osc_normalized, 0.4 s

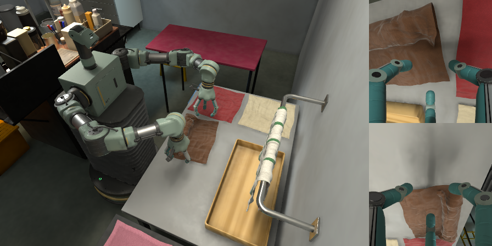R 584 -165 869, 1 14 -99, -87 49 6, 70, tips 0 -43 147, 37 22 147, -37 22 146. L 585 137 868, 0 -21 -98, -37 91 -20, 70, tips 0 43 147, 37 -22 147, -37 -22 147. Base. Camera 897 -731 1769, -31 61 -73, 91 41 -4

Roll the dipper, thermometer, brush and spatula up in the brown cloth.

[0.021, 0.000, -0.012, 0.000, 0.006, 0.000, 0.01, 0.000, 0.000, 0.000, 0.000, 0.000, 0.000, 0.000, 0.000, 0.000, 0.021, 0.000, -0.012, 0.000, 0.006, 0.000, 0.00, 0.000, 0.000, 0.000, 0.000, 0.000, 0.000, 0.000, 0.000, 0.000, 0.356, 0.000, 0.000]
